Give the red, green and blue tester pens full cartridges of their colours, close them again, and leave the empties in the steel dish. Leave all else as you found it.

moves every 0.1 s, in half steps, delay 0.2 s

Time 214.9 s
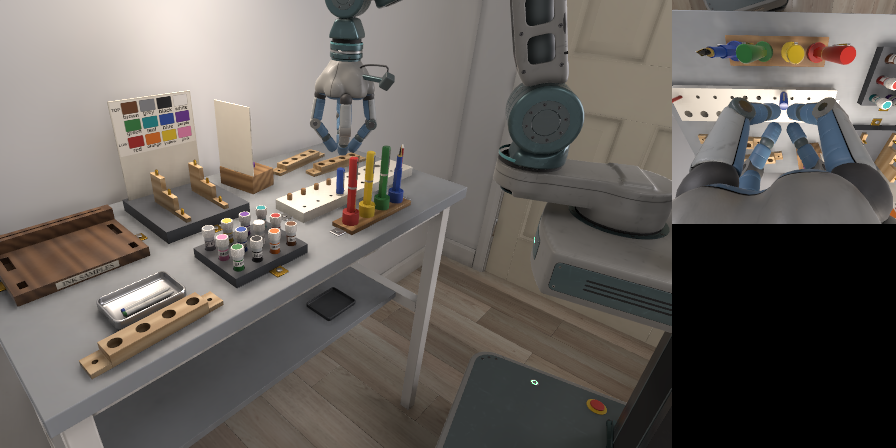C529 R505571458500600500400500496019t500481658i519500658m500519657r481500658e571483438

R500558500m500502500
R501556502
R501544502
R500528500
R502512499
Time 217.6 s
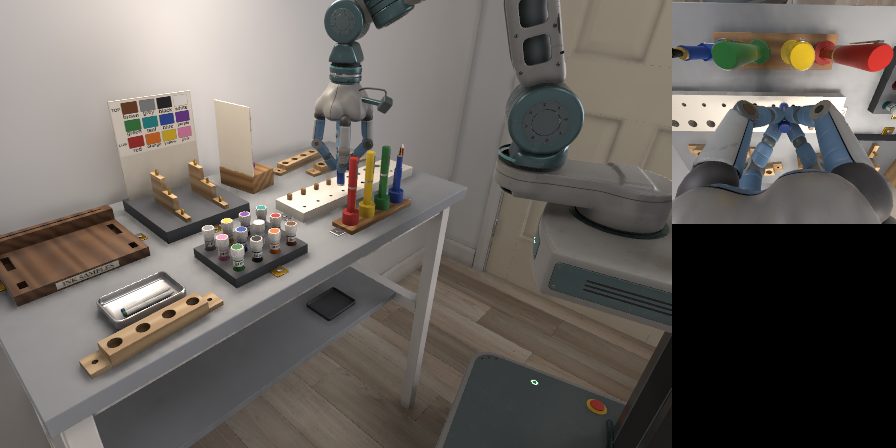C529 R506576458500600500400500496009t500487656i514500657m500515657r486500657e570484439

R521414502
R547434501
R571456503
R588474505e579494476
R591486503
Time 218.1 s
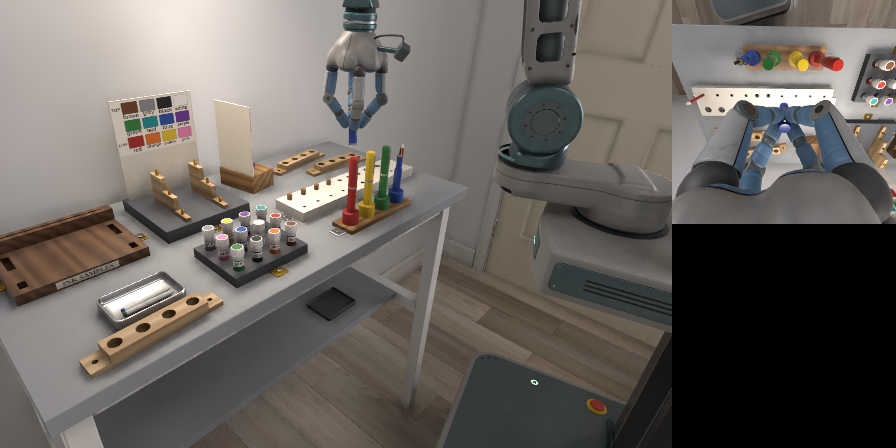C529 R513558458500600500400500496009t500487656i514500657m500515657r486500657e579481437

R584496502
R571504503
R543520503
R517530499
R504534500
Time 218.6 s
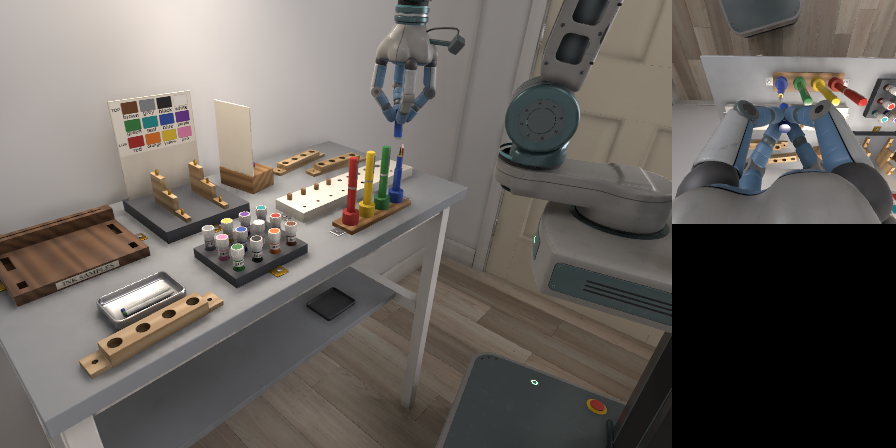C529 R534556459499600500400499496009t500487656i514500657m500515657r486500657e599482431

R502528499
R500516500
hold
hold
hold
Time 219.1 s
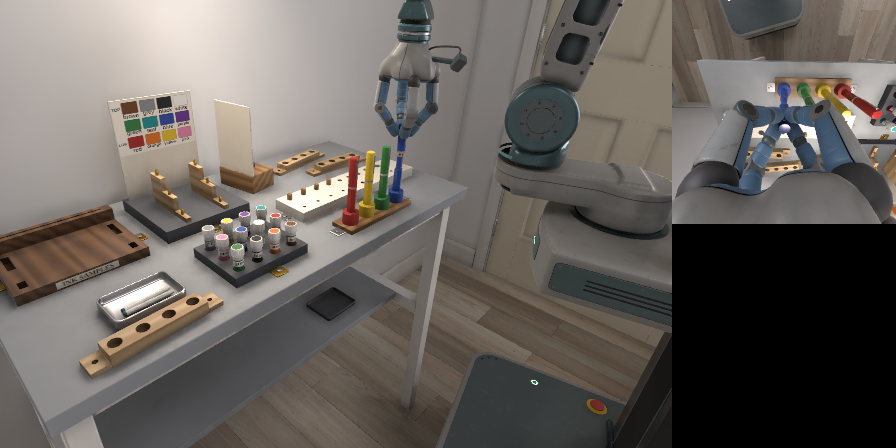C529 R535562459500600500400500496009t500487656i514500657m500515657r486500657e600482431

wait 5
R498504501
R498506501m500465475r533501476
R498508501
R500506500
R501506502
R501506502
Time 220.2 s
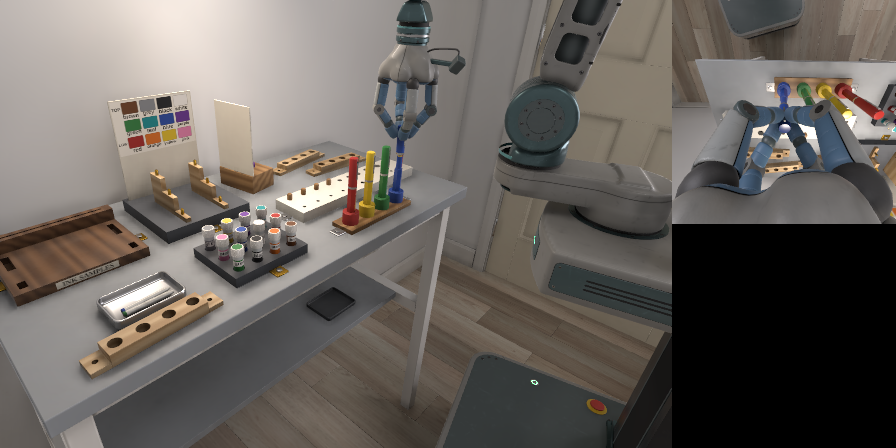C529 R535563459500600500400500496009t500487656i514500657m500515657r486500657e599481432

R500508500
R500508500
hold
R500502500
hold
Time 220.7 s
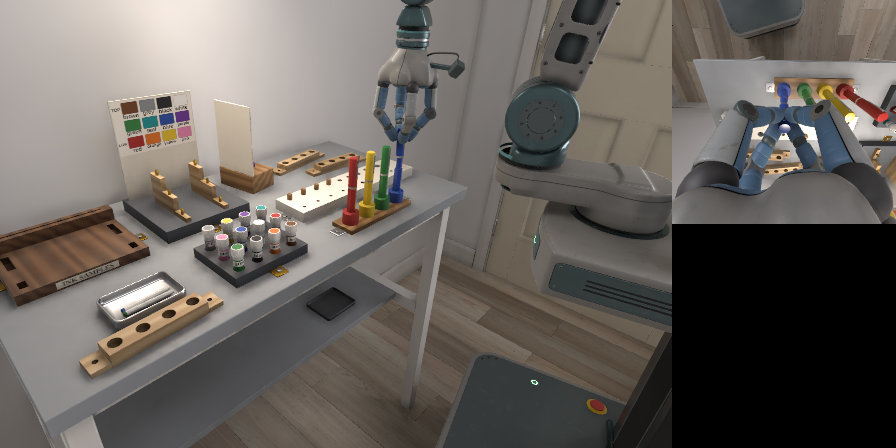C529 R535565460500600500400500496009t500487656i514500657m500515657r486500657e599481432

hold
R500516500
R500530500t500520488i468501478r534501476
R500532500
R502530499
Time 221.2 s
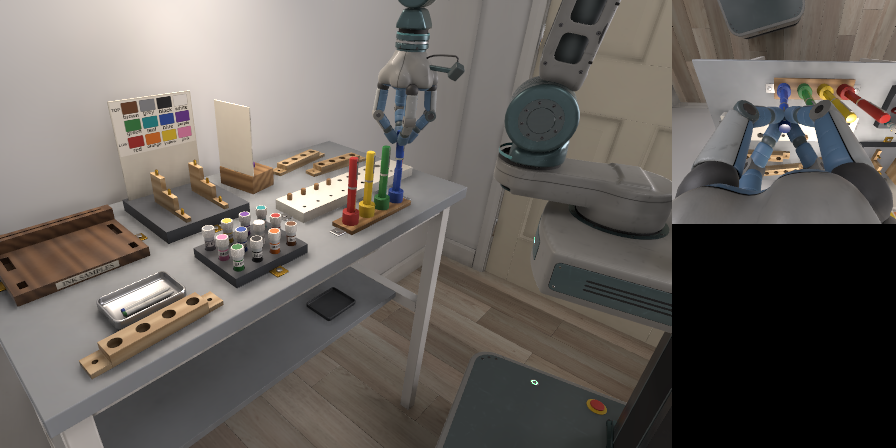C529 R535567460500600500400500496009t500487656i514500657m500515657r486500657e598481432

R502526499
R502526499
R500526500t500522486i468500477m500467476r533500476
hold
hold
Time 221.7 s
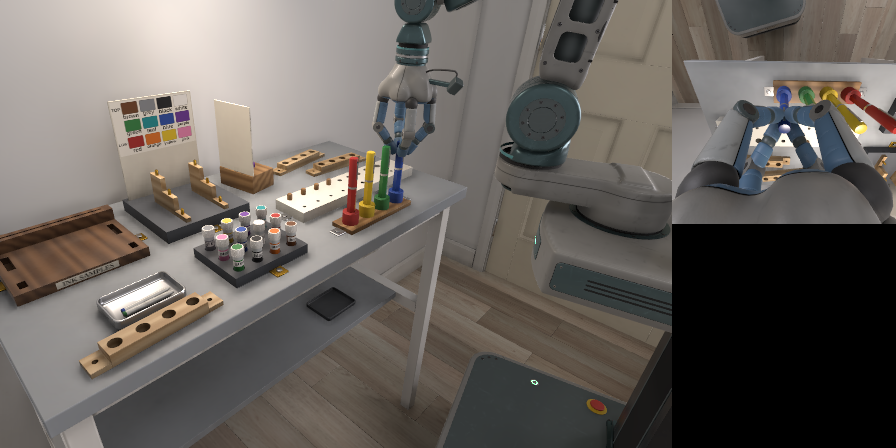C529 R535572459499600500400499496009t500487657i514500657m500515657r486500657e597481433

R500512500
R498502501
R498498501
R498496501
R498496501
hold
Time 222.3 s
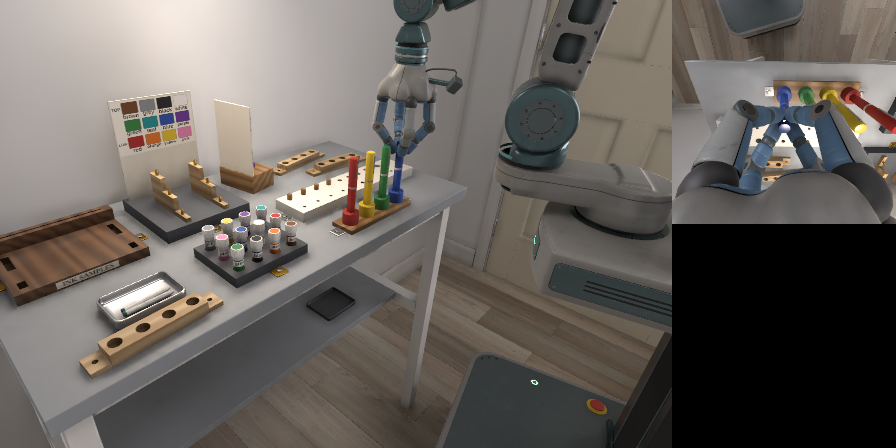C529 R535571459500600500400500496009t500487656i514500657m500515657r486500657e597481433

hold
Rt500511494i483500490m500482490r518500490
Rt500501500i500500499m500501500r499500500
Rt500498500i502500500m500502500r498500500
Rt500496500i504500500m500504500r496500500
Rt500496499m500504499r497500499
Rm500502500
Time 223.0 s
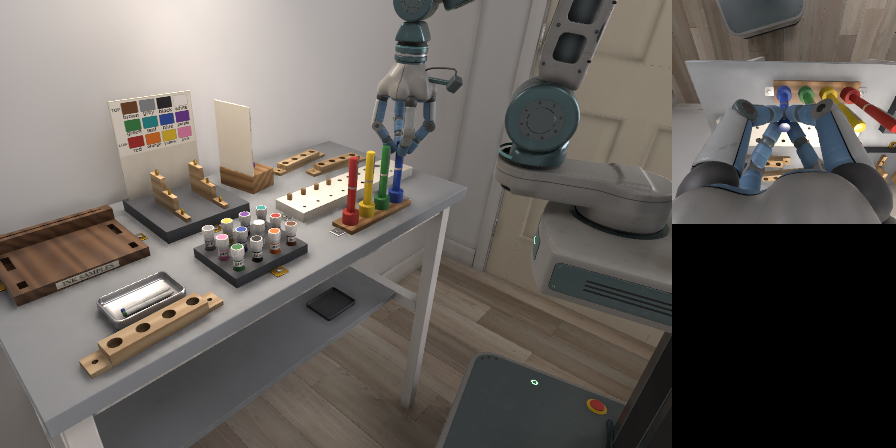C529 R535571460500600500400500496015t500484657i517500657m500517657r483500658e597481433

hold
Rt500499500i502500500m500501500r498500500
R500488500t500498501m500501500r498500501
R499464498
R487452486
R467458464i501500500
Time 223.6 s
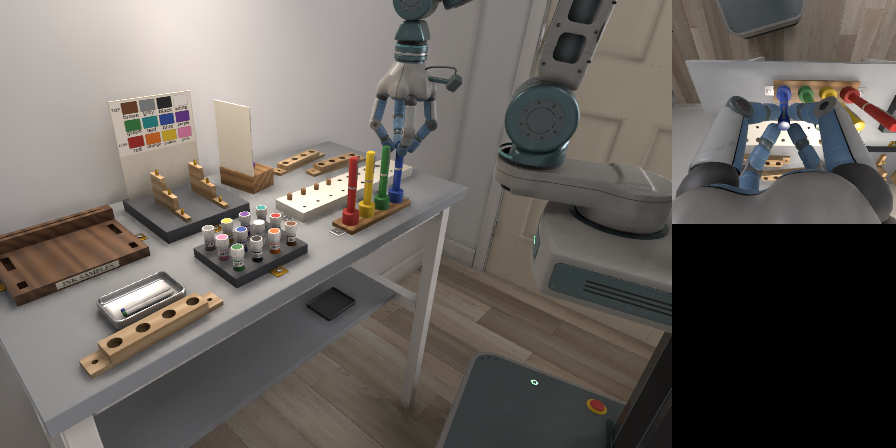C529 R535569460500600500400500496022t500480657i520500657m500521657r479500657e598481432

R447472445
R437486432
R431494428
R430498426
R440498435
